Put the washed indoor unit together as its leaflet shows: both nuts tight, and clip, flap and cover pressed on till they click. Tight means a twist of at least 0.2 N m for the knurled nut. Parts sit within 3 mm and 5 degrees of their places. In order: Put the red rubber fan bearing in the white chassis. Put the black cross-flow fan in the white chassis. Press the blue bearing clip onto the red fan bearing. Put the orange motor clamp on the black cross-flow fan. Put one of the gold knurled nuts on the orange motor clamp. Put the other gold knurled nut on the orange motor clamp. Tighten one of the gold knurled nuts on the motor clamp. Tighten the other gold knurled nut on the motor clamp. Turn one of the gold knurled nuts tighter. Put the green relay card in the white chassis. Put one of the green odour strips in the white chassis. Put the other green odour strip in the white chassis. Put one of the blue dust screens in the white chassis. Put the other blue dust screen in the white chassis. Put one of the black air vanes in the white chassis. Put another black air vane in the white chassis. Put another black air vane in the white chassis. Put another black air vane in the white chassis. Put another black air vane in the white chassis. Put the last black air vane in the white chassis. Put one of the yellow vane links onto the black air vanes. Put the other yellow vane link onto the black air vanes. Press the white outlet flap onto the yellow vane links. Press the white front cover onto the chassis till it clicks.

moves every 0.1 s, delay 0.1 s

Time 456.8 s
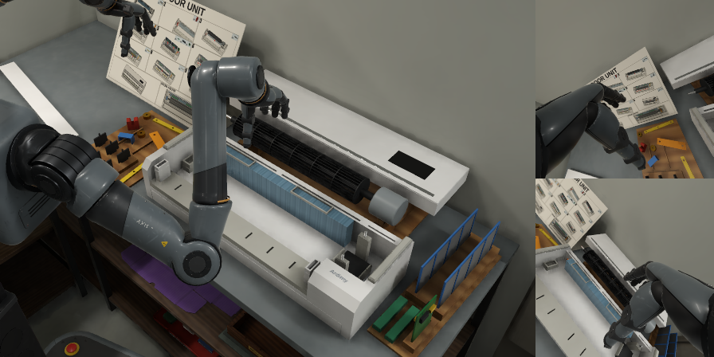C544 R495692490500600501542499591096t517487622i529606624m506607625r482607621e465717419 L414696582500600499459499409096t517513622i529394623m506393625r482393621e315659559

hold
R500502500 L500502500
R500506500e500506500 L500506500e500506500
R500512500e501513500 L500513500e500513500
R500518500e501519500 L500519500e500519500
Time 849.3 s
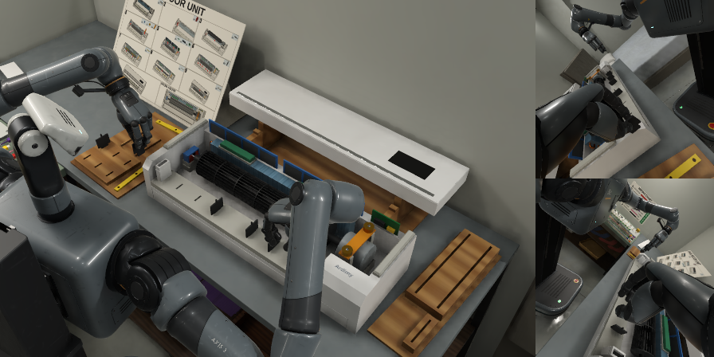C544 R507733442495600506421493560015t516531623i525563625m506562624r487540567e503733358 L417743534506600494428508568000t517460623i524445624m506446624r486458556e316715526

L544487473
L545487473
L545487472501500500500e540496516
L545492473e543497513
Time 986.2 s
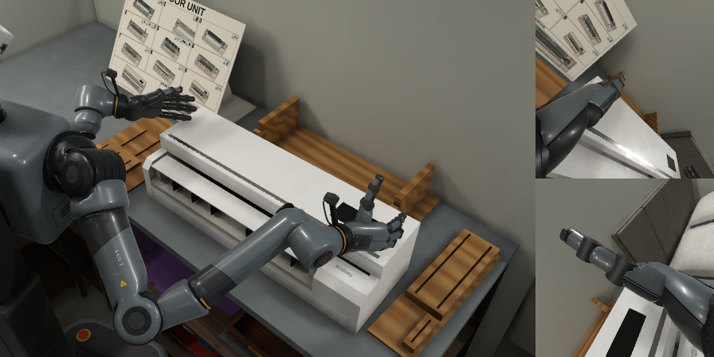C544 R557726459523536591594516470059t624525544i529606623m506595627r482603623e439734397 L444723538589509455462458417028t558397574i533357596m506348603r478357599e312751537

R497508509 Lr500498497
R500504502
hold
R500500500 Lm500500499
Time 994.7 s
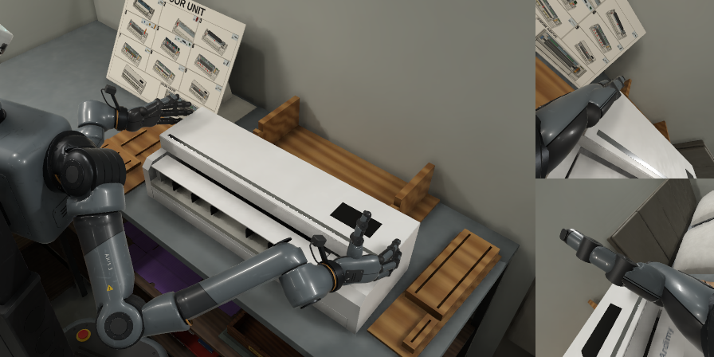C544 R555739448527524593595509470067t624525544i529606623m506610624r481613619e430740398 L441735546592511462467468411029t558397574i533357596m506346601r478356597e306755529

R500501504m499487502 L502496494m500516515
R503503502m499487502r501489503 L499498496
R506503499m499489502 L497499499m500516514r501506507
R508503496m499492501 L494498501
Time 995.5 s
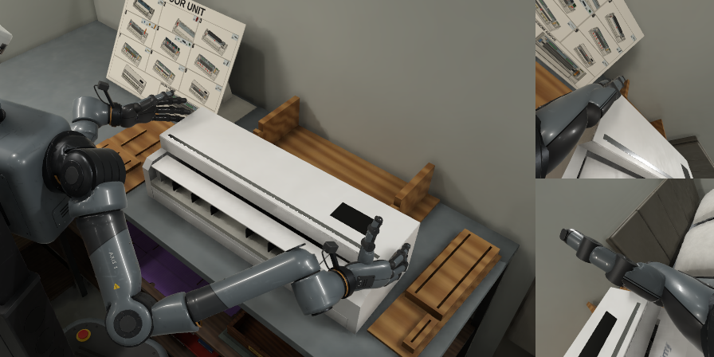C544 R561738445524523594596511473060t624525544i529606623m506597627r482603623e435739399 L436734549590508458462469413021t558397574i533357596m506362615r479361603e300752532

R508465486 L486466505m500486487e491484519
R507460482 L483461502m500486487e490482520
R506464481 L484463498
R505471483 L488470497
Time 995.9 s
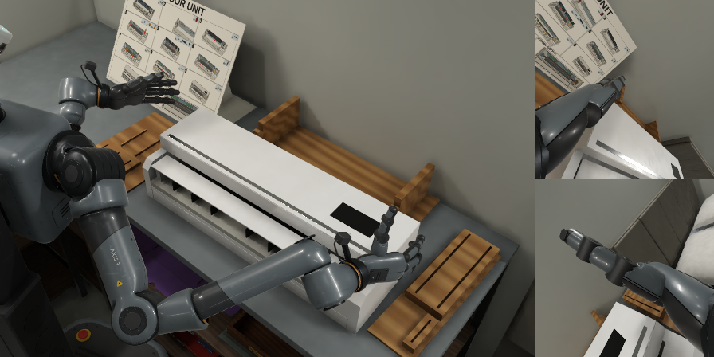C544 R564723438524524594596511473059t624525544i529606623m506595627r482603623e440733396 L430719550590508457461469413028t558397574i533357596m506348603r478356597e297746539

R503482490 L493482498m500499499
L497493499
R500498500
R500499500
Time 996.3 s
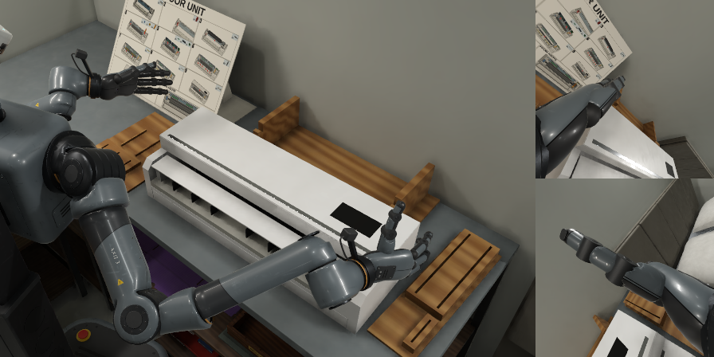C544 R565717434524524594596511473059t624525544i529606623m506595627r482603623e442729394 L427712550590508457461469413028t558397574i533357596m506347601r478356597e295743542

hold
hold
hold
hold
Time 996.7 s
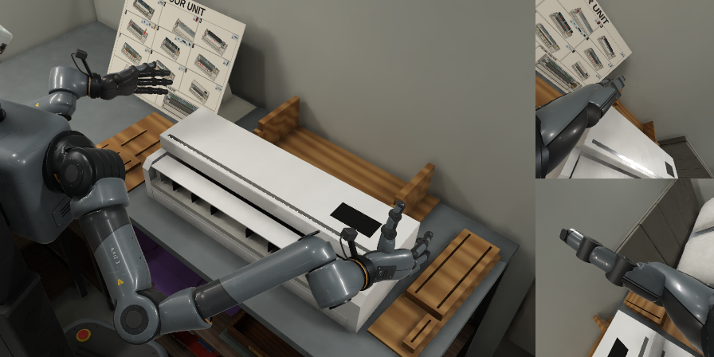C544 R565717434524523594596511473059t624525544i529606623m506595627r482603623e442729394 L427712550590508457461469413028t558397574i533357596m506347601r478356597e295743542

hold
hold
R500500500
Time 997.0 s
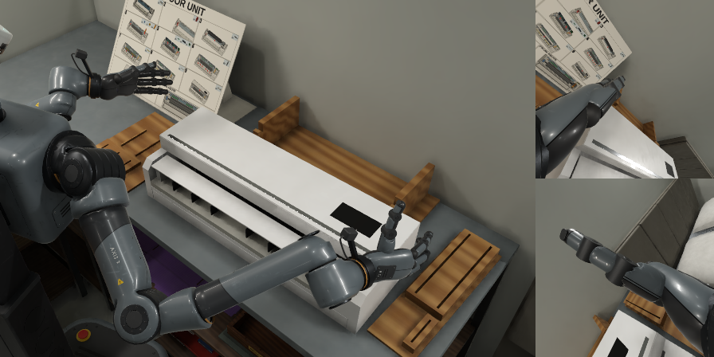C544 R565717434524523594596511473059t624525544i529606623m506595627r482603623e442729394 L427712550590508457461469413028t558397574i533357596m506347601r478356597e295743542

done
